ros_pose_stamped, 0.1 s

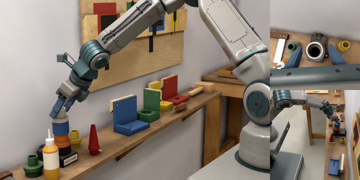R 636 221 175, 55 19 -82, 34 -94 0, 62. Camera -246 876 512, 64 -73 -25, -76 -65 -1
pose: {position: {x: 0.6360, y: 0.2214, z: 0.1746}, orientation: {x: -0.939, y: -0.163, z: -0.299, w: 0.051}}
gripper: {position: 0.0624}

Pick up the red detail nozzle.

pose: {position: {x: 0.6174, y: 0.2021, z: 0.1925}, orientation: {x: -0.940, y: -0.155, z: -0.300, w: 0.048}}
